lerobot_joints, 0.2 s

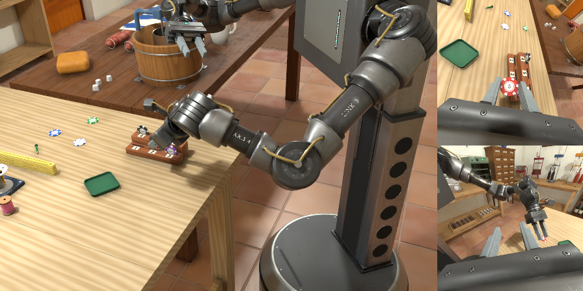R joints 49 45 -30 117 -62 25 -125, 458 -121 283, -4 96 -28, 97 10 21, 40. L joints 52 18 -41 89 -70 -24 -101, 607 14 109, 30 -68 -67, -79 -57 22, 38. Torso joints 739. Camera 732 1064 776, -22 -80 -55, -96 29 -4
{"right_j1.pos": 49.2, "right_j2.pos": 45.4, "right_j3.pos": -30.0, "right_j4.pos": 117.5, "right_j5.pos": -61.8, "right_j6.pos": 25.1, "right_j7.pos": -125.0, "right_grip.pos": 36, "left_j1.pos": 51.8, "left_j2.pos": 18.0, "left_j3.pos": -41.0, "left_j4.pos": 89.0, "left_j5.pos": -70.2, "left_j6.pos": -23.7, "left_j7.pos": -101.2, "left_grip.pos": 34, "t1.pos": 739.4}

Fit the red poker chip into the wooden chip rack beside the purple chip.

{"right_j1.pos": 58.8, "right_j2.pos": 41.7, "right_j3.pos": -35.1, "right_j4.pos": 114.7, "right_j5.pos": -68.1, "right_j6.pos": 24.3, "right_j7.pos": -129.6, "right_grip.pos": 21, "left_j1.pos": 53.0, "left_j2.pos": 21.2, "left_j3.pos": -40.7, "left_j4.pos": 91.3, "left_j5.pos": -70.1, "left_j6.pos": -10.6, "left_j7.pos": -97.1, "left_grip.pos": 0, "t1.pos": 738.4}
